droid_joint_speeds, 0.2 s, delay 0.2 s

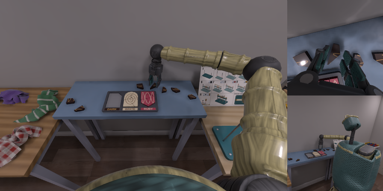R joints 97 53 81 100 -86 -86 92, 765 -289 38, 0 0 -100, -70 -71 0, 43. Torso joints 574. Head -16 44. Camera 130 -24 567, 69 -20 -69, -28 -96 0

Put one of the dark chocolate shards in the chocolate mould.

[0.00, 0.00, -0.01, 0.01, -0.01, 0.02, 0.00, 0.62, 0.000, 0.00, 0.00]
